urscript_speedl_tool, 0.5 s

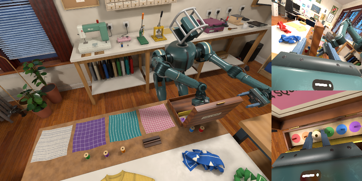R 433 802 563, 11 90 -42, -97 0 -24, 27. L 622 620 514, -98 0 -22, -22 -18 96, 69. Base. Camera 864, -4 69 72, 100 6 0

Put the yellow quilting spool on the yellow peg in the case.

speedl(in_tool([0.000, 0.000, 0.000, 0.00, 0.00, 0.00]), a=5) # right
rq_move(158) # right
speedl(in_tool([0.000, 0.000, 0.000, 0.00, 0.00, 0.00]), a=5) # left
rq_move(96) # left
set_base([0.000, 0.000, 0.000])
